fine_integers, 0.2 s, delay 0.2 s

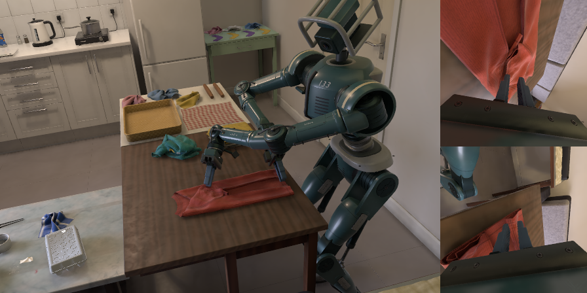R 275 50 818, 0 79 -61, 0 61 79, 17. L 559 -12 824, 42 64 -64, 33 55 77, 17. Base. Camera 743 1225 1656, -17 -86 -48, -97 24 -9
27540,4951,81767,75,28160,13882,1731,55924,-1218,82362,7262,25337,11777,1708,0,0,0

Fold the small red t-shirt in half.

27512,2887,83174,19,28922,12505,2031,55318,-1636,84711,6943,26352,9576,2153,-14,-16,-1
